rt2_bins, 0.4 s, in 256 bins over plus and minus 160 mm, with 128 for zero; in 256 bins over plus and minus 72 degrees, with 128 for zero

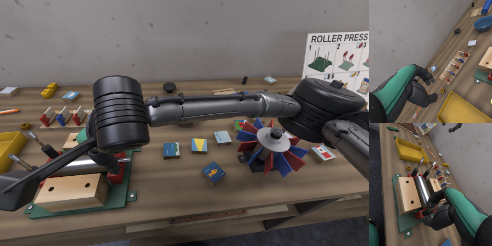R 349 128 89, 0 2 -100, 70 71 2, 29, tips 15 25 125, 23 69 126, 6 69 125, -10 41 65, -22 40 58. L 498 448 242, -1 0 -100, -90 43 1, 28, tips 15 -26 124, 24 -68 125, 6 -69 126, -10 -40 66, -21 -39 60. Base. Head -7 36. Camera 163 -10 391, 69 -10 -71, -12 -99 2

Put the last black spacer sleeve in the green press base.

0 128 128 160 128 128 128 176 128 128 128 128 128 128 128 128 128 128 127 129 128 128 129 128 128 128 128 128 128 179 128 128 128 128 128 128 128 128 128 128 128 128 128 128 128 128 128 128 128 128
